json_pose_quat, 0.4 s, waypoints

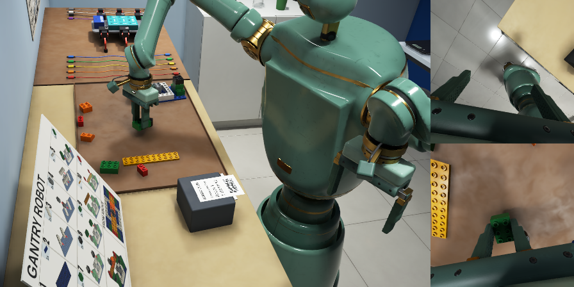R 449 -343 874, 2 2 -100, 20 -98 -1, 31. L 360 356 1058, 0 0 -100, 9 -100 0, 110. Base. Camera 943 635 1563, -52 -64 -57, -81 58 9
{"right": {"position": [0.449, -0.343, 0.874], "rotation": [0.007, -0.995, -0.101, -0.009], "gripper": 0.031}, "left": {"position": [0.360, 0.356, 1.058], "rotation": [0.001, -0.999, -0.047, -0.001], "gripper": 0.110}, "base": [0.000, 0.000, 0.000]}

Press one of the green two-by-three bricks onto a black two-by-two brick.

{"right": {"position": [0.385, -0.493, 0.916], "rotation": [0.006, -0.999, 0.037, -0.006], "gripper": 0.000}, "left": {"position": [0.360, 0.355, 1.058]}}
